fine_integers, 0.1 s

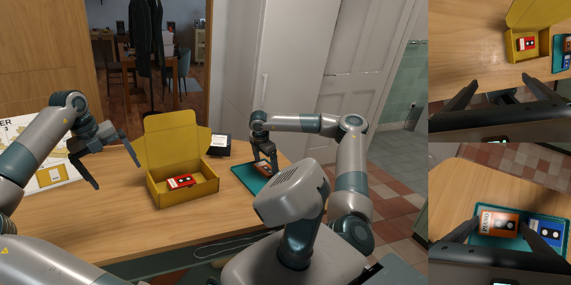R 578 -418 925, -2 -31 -95, -100 5 0, 120. L 570 230 1110, -2 -34 -94, -8 -94 34, 128. Base. Camera -177 358 1631, 73 -47 -49, -52 -85 5
57792,-41793,92489,19939,-20978,3194,11998,56987,22981,111027,27905,-1130,-129,12788,0,0,0

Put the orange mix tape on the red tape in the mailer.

57793,-41812,92199,19989,-20961,3200,11998,57011,22997,111029,27907,-1131,-120,12788,1,2,4
